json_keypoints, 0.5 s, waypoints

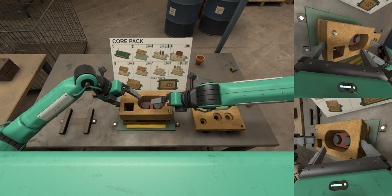R 435 -77 150, 32 58 -75, 24 -81 -53, 110. L 447 87 152, 6 -58 -81, -2 -81 58, 110. Base. Head 0 57. Camera 126 0 670, 54 0 -84, 0 -100 0
{"right": {"points": [396.5, -147.0, 239.7, 419.7, -24.3, 184.7, 450.7, -130.0, 115.6]}, "left": {"points": [439.2, 156.9, 249.3, 445.4, 34.2, 190.0, 447.8, 139.7, 114.2]}, "base": [0.0, 0.0, 0.000], "head": [0.000, 0.995]}

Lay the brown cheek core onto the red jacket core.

{"right": {"points": [395.3, -140.4, 206.3, 413.9, -13.3, 160.1, 449.8, -112.7, 84.3]}, "left": {"points": [436.6, 149.4, 214.9, 442.3, 22.3, 165.4, 445.7, 121.6, 81.6]}, "head": [0.000, 0.993]}
